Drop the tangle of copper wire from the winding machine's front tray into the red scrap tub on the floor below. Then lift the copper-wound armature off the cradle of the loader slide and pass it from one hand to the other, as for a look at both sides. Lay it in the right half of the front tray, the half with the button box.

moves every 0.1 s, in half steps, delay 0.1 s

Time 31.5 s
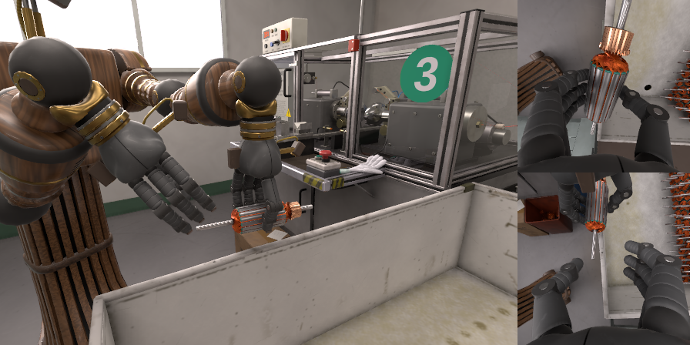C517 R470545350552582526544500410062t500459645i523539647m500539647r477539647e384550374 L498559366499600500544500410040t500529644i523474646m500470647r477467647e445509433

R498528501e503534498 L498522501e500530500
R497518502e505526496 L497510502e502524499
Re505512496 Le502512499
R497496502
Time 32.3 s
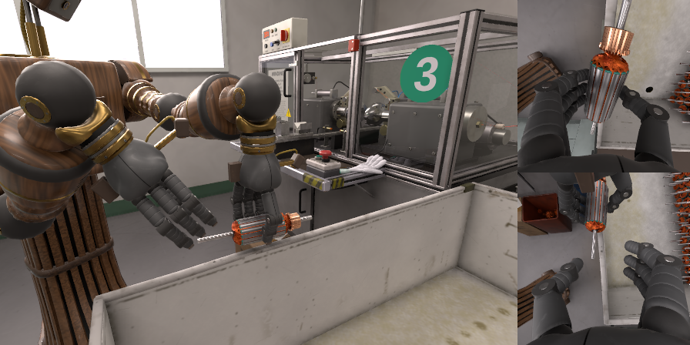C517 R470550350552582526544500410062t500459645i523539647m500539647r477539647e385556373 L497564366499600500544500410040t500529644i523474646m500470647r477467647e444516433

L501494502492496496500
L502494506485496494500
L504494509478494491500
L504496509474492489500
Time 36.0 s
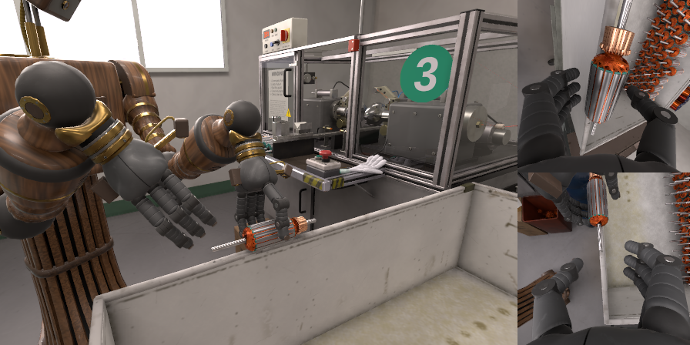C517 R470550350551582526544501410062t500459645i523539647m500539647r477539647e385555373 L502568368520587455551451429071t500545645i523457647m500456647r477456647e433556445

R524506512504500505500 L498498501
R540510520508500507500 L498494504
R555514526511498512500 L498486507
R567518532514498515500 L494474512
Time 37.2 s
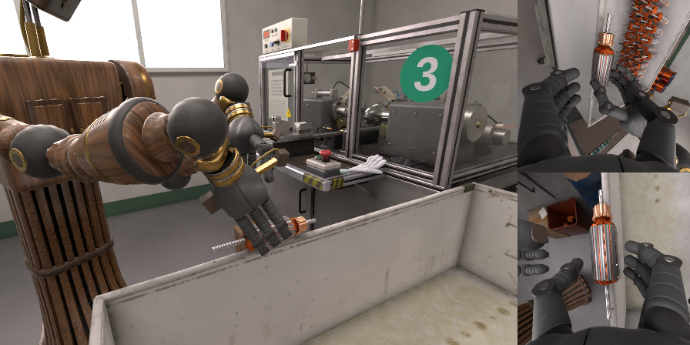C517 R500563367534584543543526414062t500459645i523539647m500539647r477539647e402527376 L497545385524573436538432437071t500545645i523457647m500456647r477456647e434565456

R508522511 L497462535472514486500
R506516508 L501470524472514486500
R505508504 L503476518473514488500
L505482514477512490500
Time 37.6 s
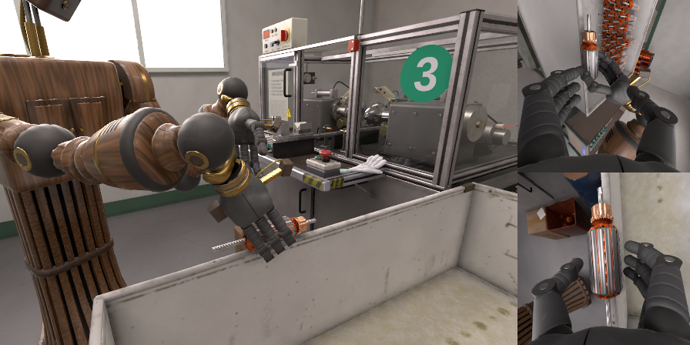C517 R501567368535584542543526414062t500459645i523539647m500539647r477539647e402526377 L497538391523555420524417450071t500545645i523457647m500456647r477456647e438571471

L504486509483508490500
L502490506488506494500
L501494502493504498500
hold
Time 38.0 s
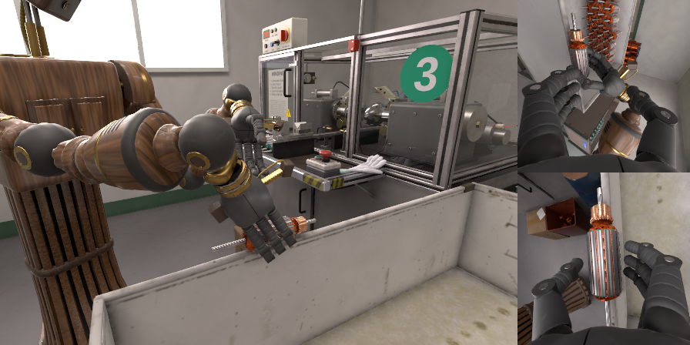C517 R501567368535584542543526414062t500459645i523539647m500539647r477539647e402526377 L498536392522546414518411457071t500545645i523457647m500456647r477456647e440573477

L500498500499500498500
hold
hold
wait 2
R500500500 L500502500
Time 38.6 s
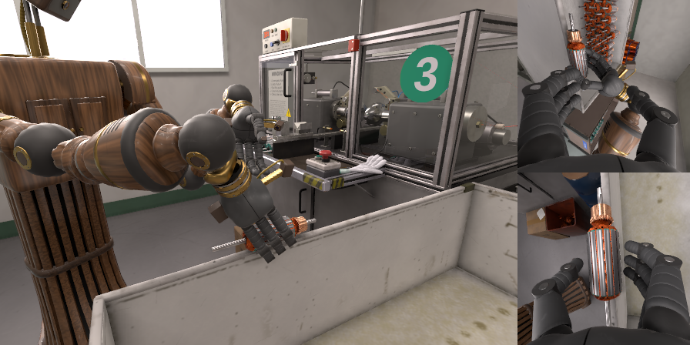C517 R501567368535584542543526414062t500459645i523539647m500539647r477539647e402526377 L498535392522545414517411458071t500545645i523457647m500456647r477456647e440573478

R502500499
hold
hold
hold
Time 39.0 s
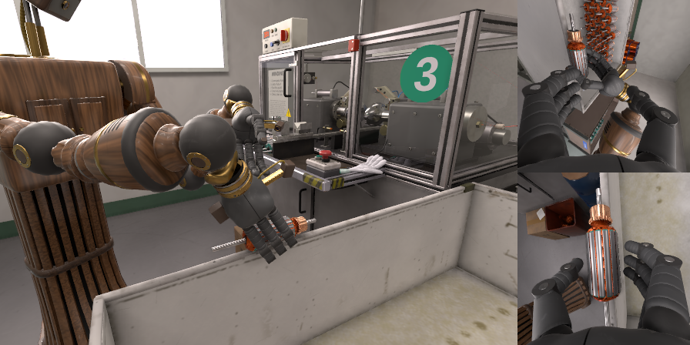C517 R502567368535584542543526414062t500459645i523539647m500539647r477539647e402525376 L498536392522545414517411458071t500545645i523457647m500456647r477456647e440573478

Rt500505500i500495500m500495500r500495500
hold
Rt500505500i500495500m500495500r500495500
Rt500505500i500495500m500495500r500495500
Rt500505500i500495500m500495500r500495500
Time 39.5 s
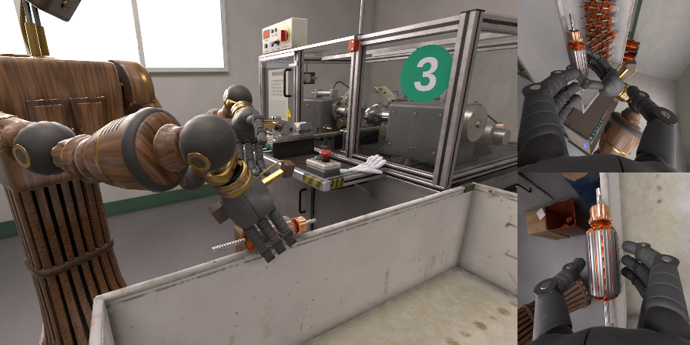C517 R502567368535584542543526414054t500463645i523535647m500535647r477535647e402525376 L498536392522545414517411458071t500545645i523457647m500456647r477456647e440573478

Rt500505500i500495500m500495500r500495500
Rt500505500i500495500m500495500r500495500
Rt500505500i500499500m500499500r500495500
Rt500500499r500495500
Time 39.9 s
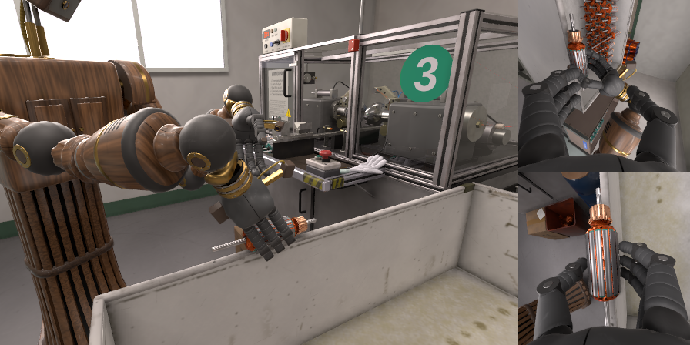C517 R502567368535584542543526414045t500467645i523530647m500530647r477529647e402525376 L498536392522545414517411458071t500545645i523457647m500456647r477456647e440573478

Rr500495500
Rr500495500
Rt500511498i500495499m500495499r500496499
Rt500523494i500488497m500488497r500491497
Rt500533488i500483496m500483496r500485495
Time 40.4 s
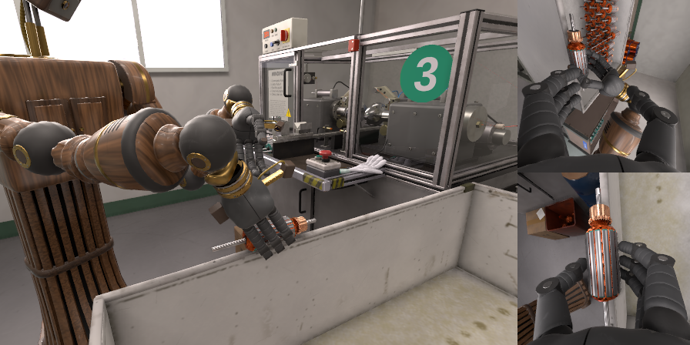C517 R502567368535584542543526414043t500469645i523529646m500529646r477524647e402525376 L498536392522545414517411458071t500545645i523457647m500456647r477456647e440573478

Ri500483496
Rt500531487i500482495m500482495r500484494
Rt500531488i500481495
Rm500481495
hold
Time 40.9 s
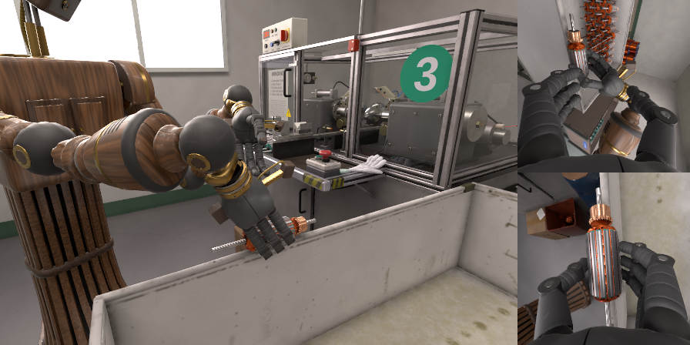C517 R502567368535583542543526414041t500471644i523529646m500529646r477524646e402526376 L498536392522545414517411458071t500545645i523457647m500456647r477456647e440573478

R498496501
R500492503
R500484503
R498474501501502502500
R498460501502504503500
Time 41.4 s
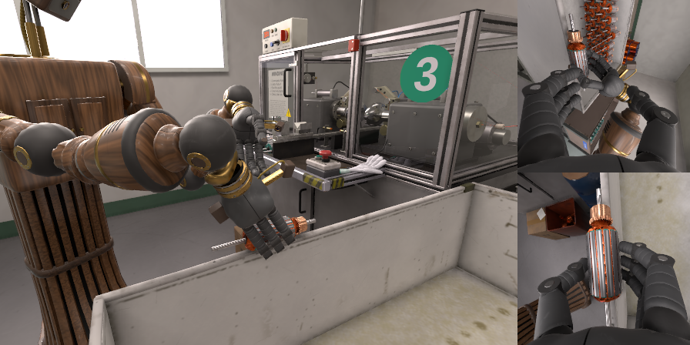C517 R502567368535584543543526414041t500471644i523529647m500529647r477524646e402525376 L498536392522545414517411458071t500545645i523457647m500456647r477456647e440573478

R496448501506508505500
R492440503510512507500
R491438502513514508500
R492440503514516509500
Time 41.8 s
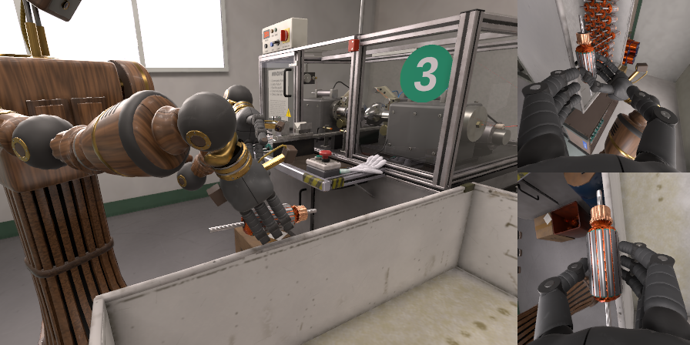C517 R501558369534583545537532413041t500471644i523530647m500530647r477524646e403522376 L498536392522545414517411458071t500545645i523457647m500456647r477456647e440573478

R492446503514516509500
R494454502512512506500
R494468502508508504500
R496478501505504504500
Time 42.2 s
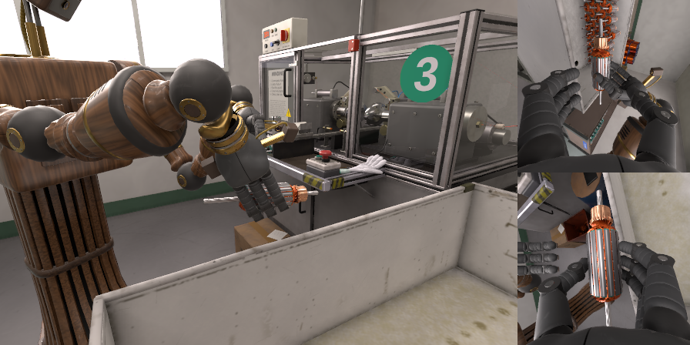C517 R500547369533580550524544413041t500471644i523530647m500530647r477524646e403518374 L498536392522545414517411458071t500545645i523457647m500456647r477456647e440573478

hold
hold
hold
hold
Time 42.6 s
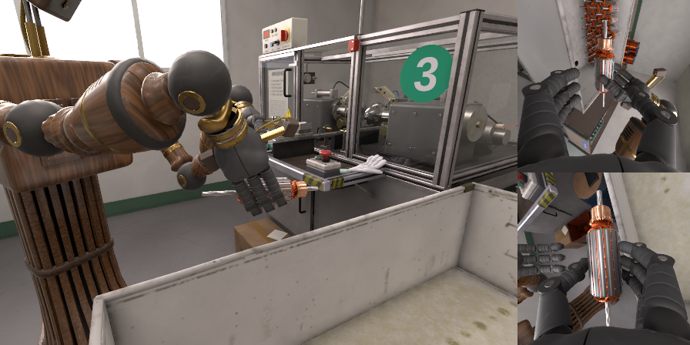C517 R500546370533580551522546414041t500471644i523530647m500530647r477525646e403516374 L498536392522545414517411458071t500545645i523457647m500456647r477456647e440573478

hold
hold
R496492501
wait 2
L498502494t500497500i500503500m500502499r500503500
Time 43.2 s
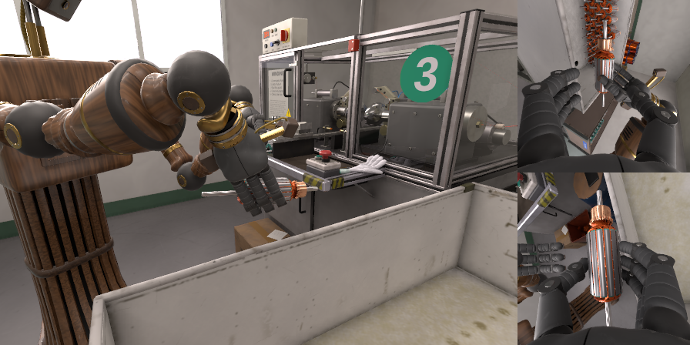C517 R500546370533580551522545414041t500471644i523530647m500530647r477525646e403517374 L498536392522545414517411458071t500545645i523457647m500456647r477456647e440573478

L501506484t500496500i500504500m500504499r500505500
L505512474t500499500i500501500m500500499r500501500
L507518462t500492500i500504500m500504500r500504500
Rt500529489m500480494r500483495 L509522453t500498500i500502500m500502500r500502500
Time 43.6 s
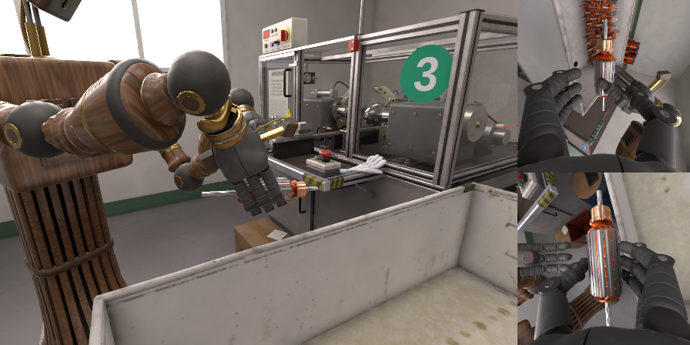C517 R500546370533580551522545414041t500471644i523530647m500530647r477525646e403517374 L499538387522545414517411458066t500543645i523459647m500458646r477459647e438573475

L511524452t500492500i500504500m500505501r500504500
L509522456501498502500t500501500i500501500m500501500r500501500
L507520460
L506514468i500499500m500499500r500499500
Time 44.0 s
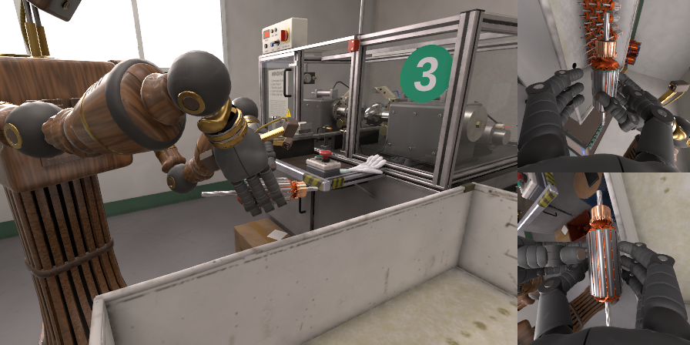C517 R500546370533580551522545414041t500471644i523530647m500530647r477525646e403517374 L502545376522546414518411457059t500539645i523462647m500462646r477462647e434571465

L505510476
L502506486
L500502493
L498500497
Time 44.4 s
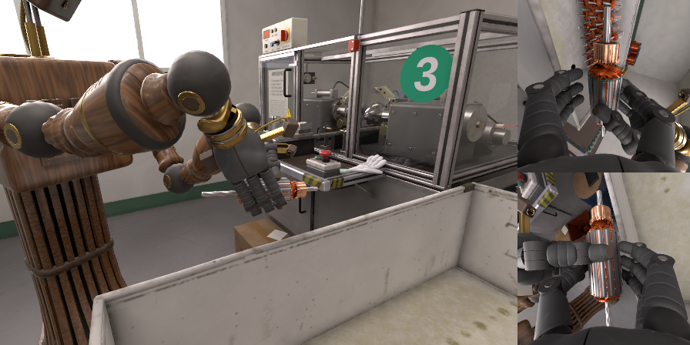C517 R500546370533580551522545414041t500471644i523530647m500530647r477525646e403517374 L503547372522546414518411457061t500540645i523461647m500461647r477461647e434570463

hold
hold
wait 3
L495494504
hold
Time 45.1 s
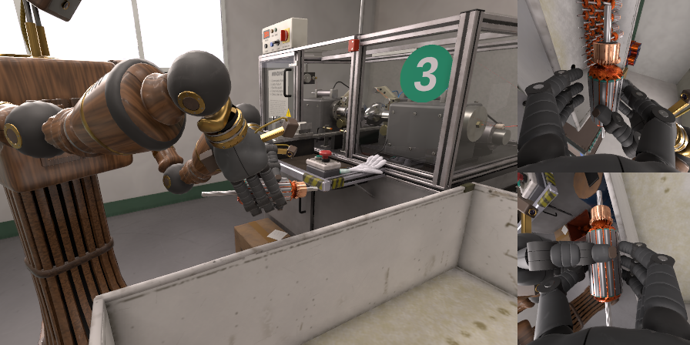C517 R500546370533580551522545414041t500471644i523530647m500530647r477524646e403517374 L503547371522546414518411457061t500540645i523461647m500461647r477461647e434570462

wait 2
Lt500495500i500505500m500505500r500505500
hold
Lt500495500i500505500m500505500r500505500
Lt500495500i500505500m500505500r500505500
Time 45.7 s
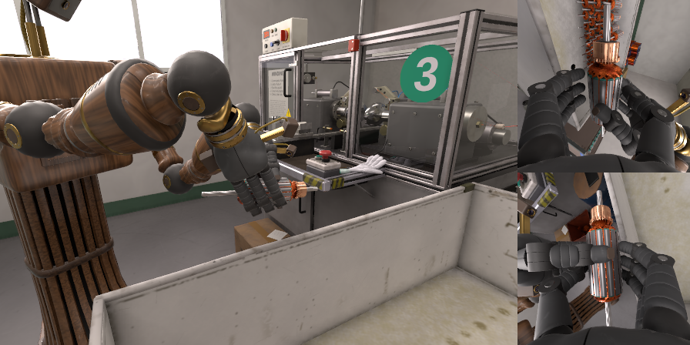C517 R500546370533580551522545414041t500471644i523530647m500530647r477524646e403517374 L503547372522546414518411457054t500537645i523465647m500465647r477465647e434570462

Lt500495500i500505500m500505500r500505500
Lt500495500i500505500m500505500r500505500
Lt500495500i500505500m500505500r500505500
Lt500501500i500500499m500505500r500505500
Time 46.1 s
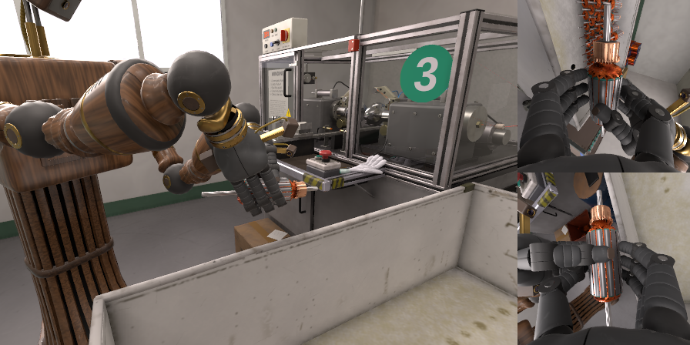C517 R500546370533580551522545414041t500471644i523530647m500530647r477525646e403517374 L503546372522546414518411457045t500533645i523469647m500470647r477471647e434570462

Lt500501500m500500499r500501500
Lt500487497i500507499m500506499r500505499
Lt500474492i500513498m500511497r500511497
Lt500466487i500518496m500517496r500516495
Lr500516495
Li500519495m500518495r500517495
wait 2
R497486500 L497492502
R497474500e500486500 L497480502e501484502
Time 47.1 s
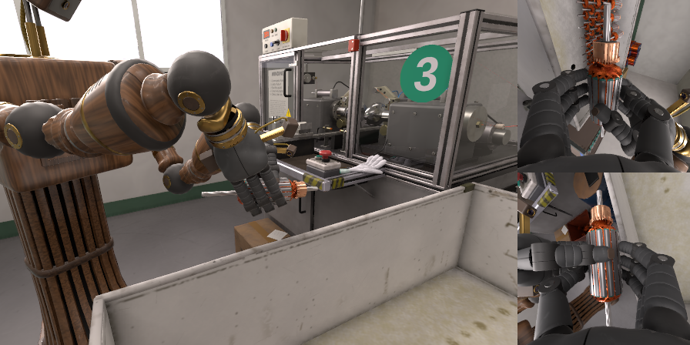C517 R500546370533580550522545414041t500471644i523530647m500530647r477524646e403516374 L503546372522546414518411457042t500531644i523470646m500471646r477472646e434570462

R497458500e500470500 L497464502e501468502
R496444501e500456500 L497450502e503458500
R496442501e502454499 L495448504e503458500
R497450500e500458500 L497456502e501462502
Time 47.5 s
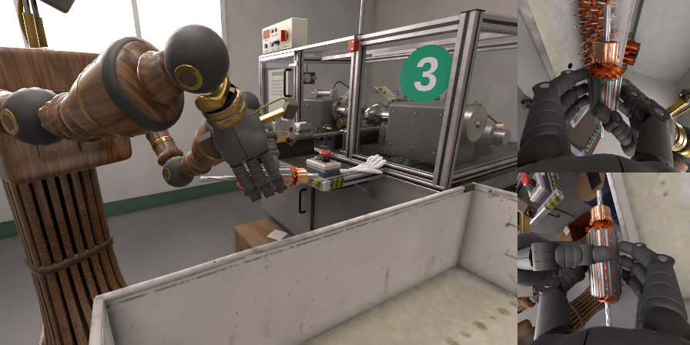C517 R500537370533580550522545414041t500471644i523530647m500530647r477524646e403508374 L503537372522546414518411457041t500531644i523470646m500471646r477472646e434562462

R497458500e500462500 L498464501e500464503
R497456500e500462500 L498462501e500462503
R497456500e500462500 L497462502e498462504
R496466501e500468500 L497472502e496468505
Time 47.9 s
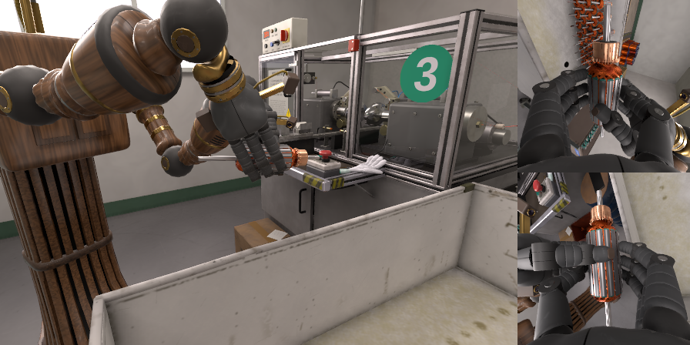C517 R500529370533580550522545414041t500471644i523530647m500530647r477524646e403500374 L503529372522546414518411457041t500531644i523470646m500471646r477472646e434553462

hold
hold
hold
hold
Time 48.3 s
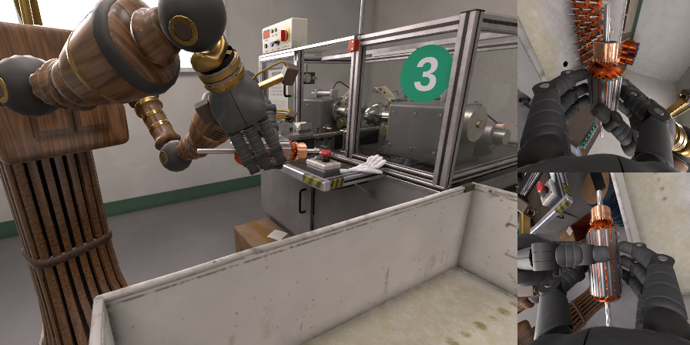C517 R500528370533580550522545414041t500471644i523530647m500530647r477524646e403498374 L503528372522546414518412457041t500531644i523470646m500471646r477472646e434552462

hold
R497494502t500518495i500487497m500487497r500489497
Rt500503500i500498500m500498500r500498500
Rt500499500i500501500m500501500r500501500
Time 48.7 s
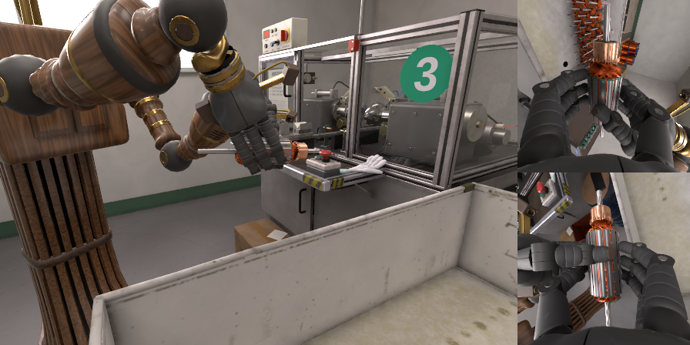C517 R500528370533580550522545414042t500470645i523530647m500530647r477525647e403498374 L503528372522546414518412457041t500531644i523470646m500471646r477472646e434552462

Rt500498500i500502500m500502500r500502500
Rt500497500i500503500m500503500r500503500
R496496501t500494500i500506500m500505500r500507500
Rt500488500i500511499m500512499r500515499
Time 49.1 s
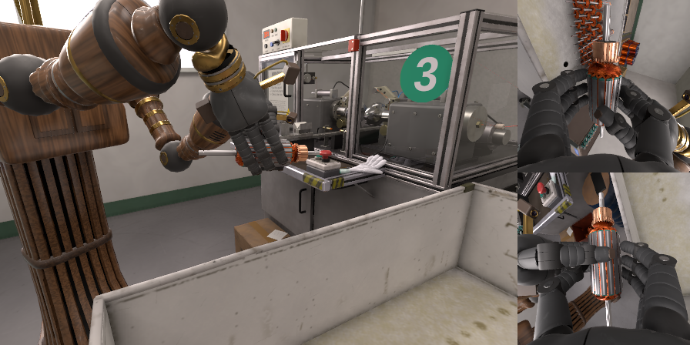C517 R500527370533580551522545414048t500468645i523533647m500534647r477530647e403498374 L503529372522546414518412457041t500530644i523470647m500471646r477472646e434552463

Ri500508499m500510499r500516498
Ri500505500m500505500r500509499 Lt500470489i500520494m500519495r500519495
Rr500502500
Rm500499500r500498501
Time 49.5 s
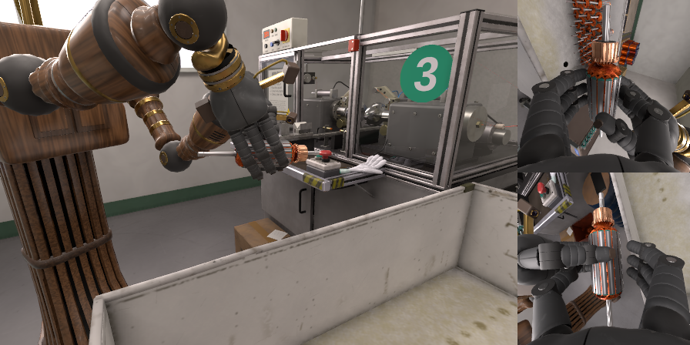C517 R500527370533580551522545414068t500457645i523542647m500543647r477544646e403498374 L503528371522546414518412457041t500529644i523469647m500470647r477471647e433552462

hold
Rm500499500
hold
R496496501
R493490498
R491480492
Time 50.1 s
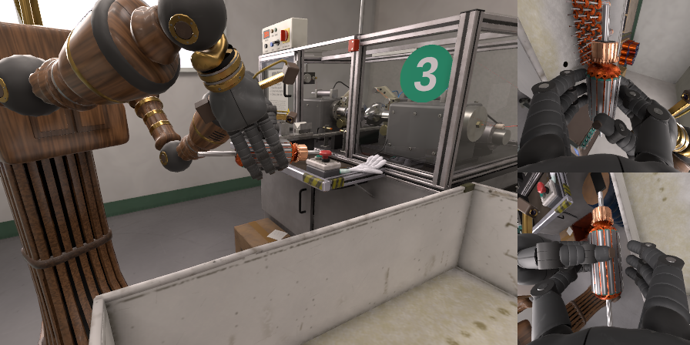C517 R500527369533580551522545414067t500457645i523542647m500542647r477542647e403498374 L503528372522546414518411457041t500529644i523469647m500470647r477471647e433552462

R486470485
R481460479 L498494507
R478452474 L501494514502502499500
R478448471 L508496527506504498500
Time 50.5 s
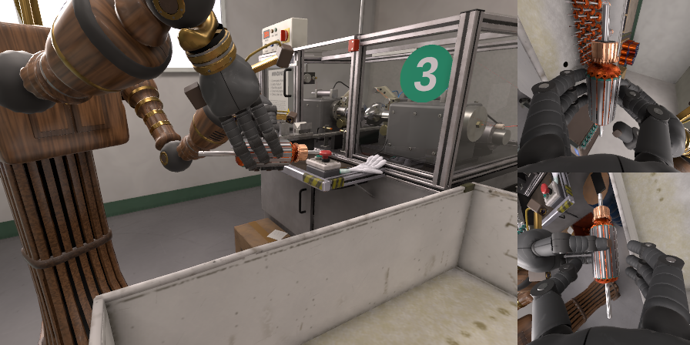C517 R497521365533580551522545414067t500457645i523542647m500542647r477542647e402497372 L503528372522546414518412457041t500529644i523469647m500470647r477471647e434552463

R479452473 L517496545510504497500
R483462480 L524494565515504496500
R486474488 L530494583519506496500
R491484494 L534496595522508496500
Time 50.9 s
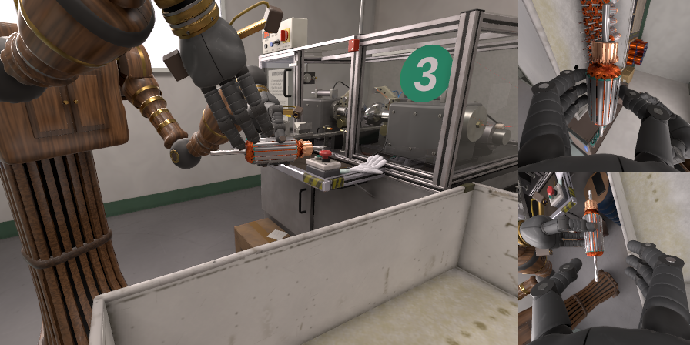C517 R493511359533580551522545414067t500457645i523542647m500542647r477542647e401492367 L509529385520555419513417446041t500529644i523469647m500470647r477471647e442550472

L538500599524508495500
L536502601525508493500
L536500601525508496500t500472489i500522493m500520494r500520494
L536498601525508496500
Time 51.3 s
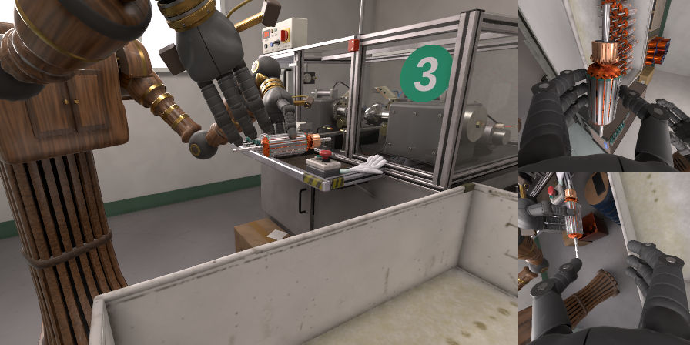C517 R493511359533580551522545414067t500457645i523542647m500542647r477542647e401491367 L517531407518569430507428431041t500529644i523469647m500470647r477471647e454546487

L535498602525508496500
L533500603525508496500
L532498601524506495500
R497496500 L532498601524506495500
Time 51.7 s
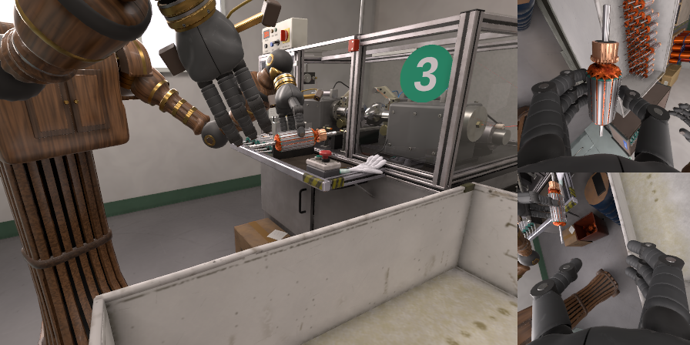C517 R493511359533580551522545414067t500457645i523542647m500542647r477542647e401491367 L525532430517580442500441419041t500529644i523469646m500470647r477471647e461540501

L530498603525508496500
L530498603525508496500
L529498601524508495500
L529498601525506496500
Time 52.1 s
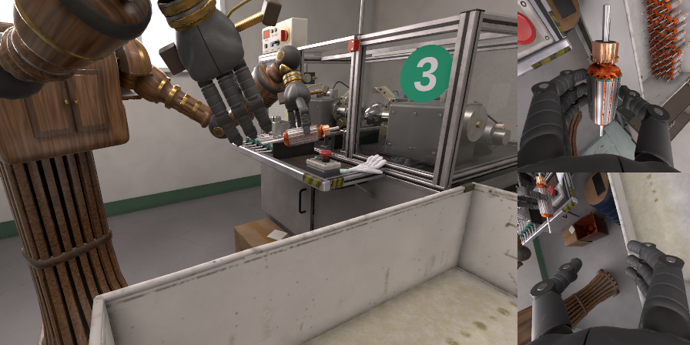C517 R493510359533580551522545414067t500457645i523542647m500542647r477542647e401491367 L532534449516588455494455411041t500529644i523469646m500470647r477471647e464535511

L527500602525506496500
L526500601523508497500
L526504601523508497500
L526508601525508496500
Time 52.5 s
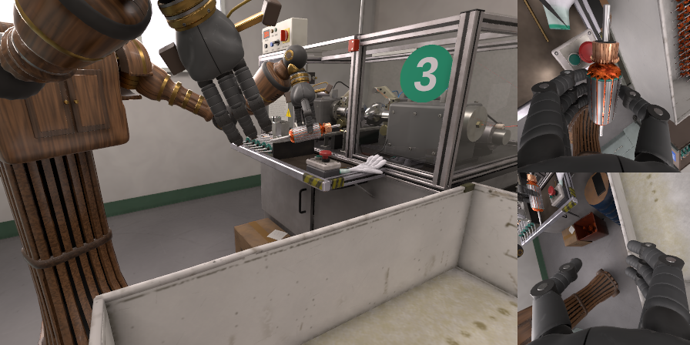C517 R493510359533580551522545414067t500457645i523542647m500542647r477542647e401491367 L540536475517595472487474404041t500530644i523470646m500470647r477471647e466528524

L525516599527508499500
L524522595528508501500
L524528587530508500500
L522534581532508503500
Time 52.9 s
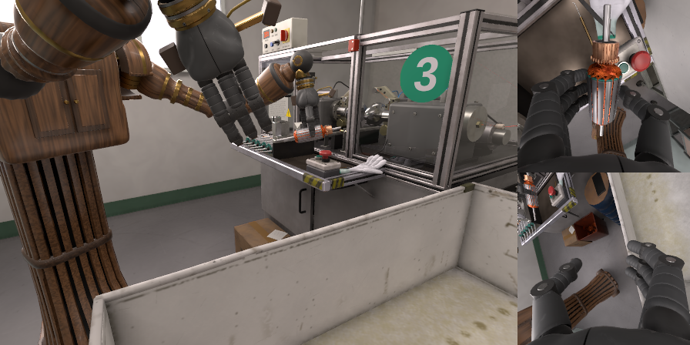C517 R493510359533580550522545414067t500457645i523542647m500542647r477542647e401491367 L546543496515598491480495402041t500530644i523470646m500471647r477471647e466526529

L518540574534508505500
L513544563533508507500
L509548551530508507500
L506546538525508506500
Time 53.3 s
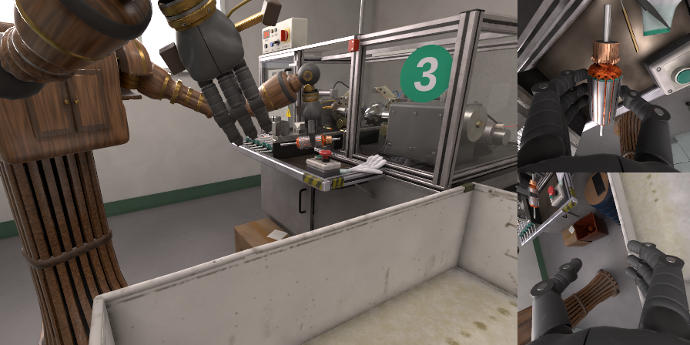C517 R493510359533580550522545414067t500457645i523542647m500542647r477542647e401491367 L550554511510598514474516405041t500530644i523470646m500471646r477472647e466527525

L503538528521504504500
L499528516514502502500
L498516507507502502500
L497506502503500500500t500470489i500519494m500518495r500518494
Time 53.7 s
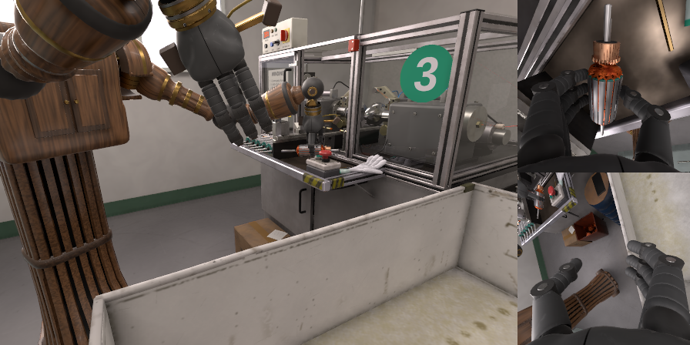C517 R493511359533580550522545414067t500457645i523542647m500542647r477542647e401491367 L551563516508597524470525408041t500531644i523471646m500471646r477472647e466529523

hold
hold
L498490497
hold
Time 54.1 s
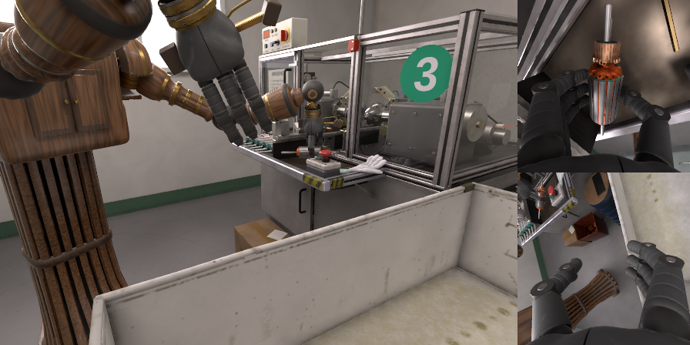C517 R493510359533580550522545414067t500457645i523542647m500542647r477542647e401491367 L551563516508597524471526408041t500531644i523471646m500472646r477472647e466530523

hold
hold
R494498499 L496490498
hold
hold
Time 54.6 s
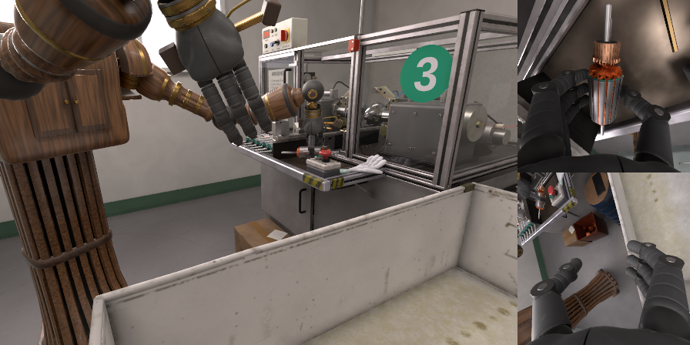C517 R493511359533580550522545414067t500457645i523542647m500542647r477542647e401491367 L551563516508597524471526408041t500531644i523471646m500472646r477473647e466530523

hold
L499496498
L499502498
L496510498
L496514498
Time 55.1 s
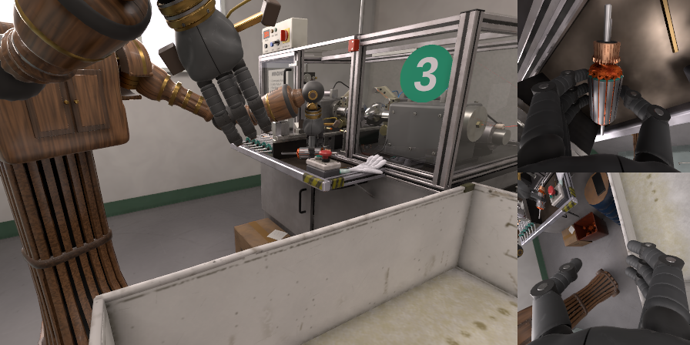C517 R493511359533580550522545414067t500457645i523542647m500542647r477542647e401491367 L551565516508597524471526408041t500531644i523471646m500472646r477473647e465530522

L497512500
L497508500
L497502500
L496500501
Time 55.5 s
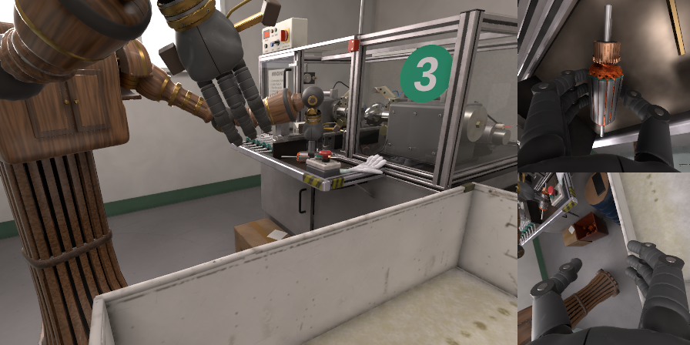C517 R493511359533580550522545414067t500457645i523542647m500542647r477542647e401491367 L551569516508597524471526408041t500531644i523471646m500472646r477473646e465531522

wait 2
L497500500
hold
L497504500t500476493i500515497m500513497r500513497
Lt500492498i500505499m500505499r500505499
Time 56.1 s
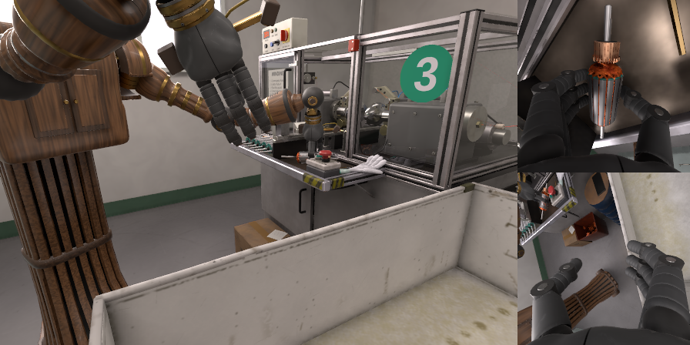C517 R492510359533580550522545414067t500457645i523542647m500542647r477542647e401491367 L551569516508597525471526408041t500531644i523471646m500472646r477473646e465531522

Lt500501500i500499500m500499500r500499500
Lt500502500i500498500m500498500r500498500
Lt500503500i500497500m500497500r500497500
Lt500504500i500497500m500496500r500497500
